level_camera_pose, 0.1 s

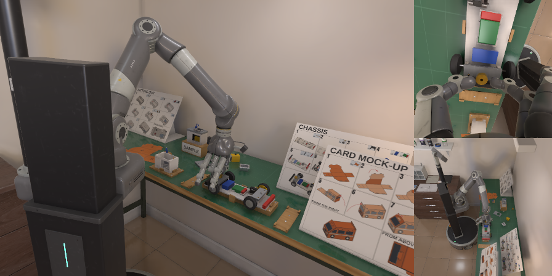R 82 475 926, -1 100 0, -49 0 -87, 28, tips 0 -27 158, 30 120 161, 0 24 161, -30 121 160. Base. Camera 539, 2 33 95, 100 -7 0
R520619481499600500451500413028t500500500i500500500m500500500r500500500 B500500500

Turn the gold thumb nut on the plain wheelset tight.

R521619482499600500493500400028i500503497m500500499r500502497
